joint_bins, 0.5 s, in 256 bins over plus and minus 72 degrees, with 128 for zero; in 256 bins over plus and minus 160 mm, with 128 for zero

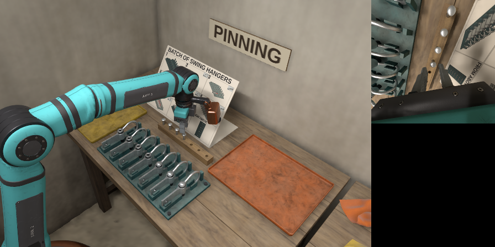R joints -11 11 93 0 76 61, 750 132 96, -1 0 -100, 77 64 -1, 28. Base. Camera 258 -609 900, 42 62 -66, 83 -56 0

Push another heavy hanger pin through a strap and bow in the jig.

128 128 129 128 127 128 66 128 128 128
